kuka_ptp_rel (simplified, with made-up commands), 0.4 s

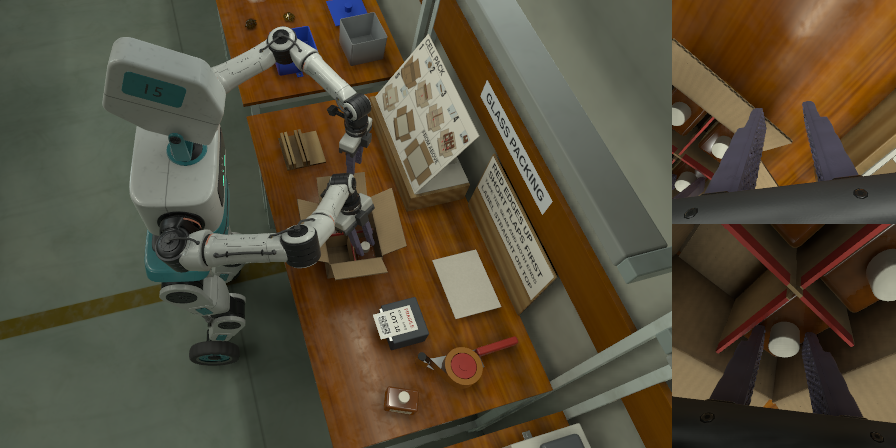R joints 106 10 -121 86 -95 77 -59, 549 -115 925, 30 -31 -90, 72 70 0, 39. L joints 105 29 -102 83 -75 83 -158, 529 127 1012, 4 -7 -100, 52 85 -4, 39. Torso joints 382. Base. Camera 339 -853 2454, 7 47 -88, 100 -7 5

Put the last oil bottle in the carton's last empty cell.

R: PTP_REL {A1 6.28, A2 1.79, A3 4.74, A4 3.25, A5 5.62, A6 5.77, A7 0.12}
R: GRIP(57.9)
L: PTP_REL {A1 -0.04, A2 -0.14, A3 -0.01, A4 -0.19, A5 0.01, A6 0.03, A7 -0.05}
